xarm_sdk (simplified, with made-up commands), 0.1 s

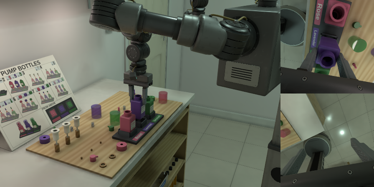R 488 -311 298, 0 0 -100, 0 -100 0, 110. L 435 252 131, 0 0 -100, 98 22 0, 47. Base. Camera -285 1118 595, 59 -72 -36, -77 -63 0
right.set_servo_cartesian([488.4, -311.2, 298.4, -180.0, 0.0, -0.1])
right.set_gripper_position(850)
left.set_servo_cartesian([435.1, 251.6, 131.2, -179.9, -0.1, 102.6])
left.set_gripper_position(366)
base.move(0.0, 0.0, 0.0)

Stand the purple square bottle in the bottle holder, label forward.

right.set_servo_cartesian([488.5, -311.4, 298.3, -180.0, 0.0, -0.1])
left.set_servo_cartesian([435.3, 251.6, 128.1, -179.9, -0.1, 102.6])
left.set_gripper_position(281)
